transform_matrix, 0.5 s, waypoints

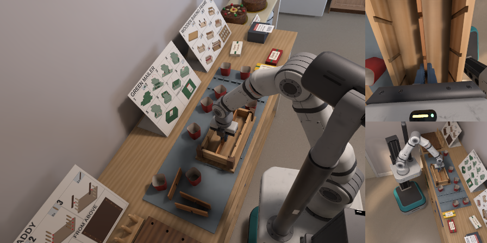R 274 395 62, 0 1 -100, -23 -97 0, 5. Base. Camera -346 291 1033, 56 26 -79, 23 -96 -15
matrix: 0.973 -0.232 -0.005 0.274 -0.232 -0.973 0.006 0.395 -0.006 -0.005 -1.000 0.062; gripper: 0.005
base: 0.000 0.000 0.000

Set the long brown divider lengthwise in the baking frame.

matrix: 0.973 -0.232 -0.003 0.274 -0.232 -0.973 0.006 0.395 -0.005 -0.005 -1.000 0.062; gripper: 0.020
